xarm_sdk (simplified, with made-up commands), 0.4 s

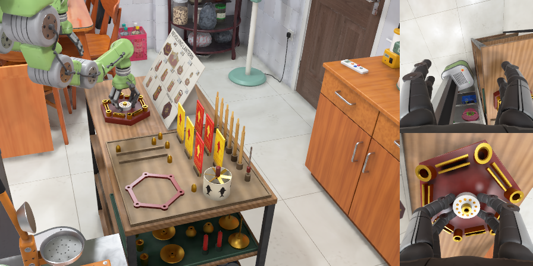R 487 113 40, 0 0 -100, -100 -1 0, 39, tips 19 -28 147, 18 28 146, -18 28 146, -18 -28 146. L 373 468 169, 0 0 -100, 89 -46 0, 126, tips 18 74 147, 18 -74 147, -18 -74 147, -18 74 147. Base. Camera -231 -1422 1028, 49 67 -56, 82 -56 4
right.set_servo_cartesian([487.0, 113.2, 39.6, -179.8, 0.1, -89.4])
right.set_gripper_position(266)
right.move_thumb(19.0, -27.7, 146.6)
right.move_index(18.4, 27.7, 146.1)
right.move_middle(-18.4, 28.0, 146.2)
right.move_ring(-18.4, -27.6, 146.4)
left.set_servo_cartesian([373.2, 467.8, 168.6, -180.0, 0.3, 62.7])
left.set_gripper_position(850)
left.move_thumb(18.4, 74.0, 146.6)
left.move_index(18.4, -74.1, 146.5)
left.move_middle(-18.4, -74.1, 146.5)
left.move_ring(-18.4, 74.1, 146.5)
base.move(0.0, 0.0, 0.0)

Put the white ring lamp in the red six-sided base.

right.set_servo_cartesian([487.3, 113.3, 44.2, -179.8, -0.1, -89.4])
right.set_gripper_position(391)
right.move_thumb(18.7, -33.9, 146.7)
right.move_index(18.4, 40.5, 146.2)
right.move_middle(-18.4, 40.2, 146.2)
right.move_ring(-18.4, -34.2, 146.4)
left.set_servo_cartesian([373.3, 468.0, 168.6, -179.9, 0.3, 62.7])
base.move(0.1, 0.0, 0.0)
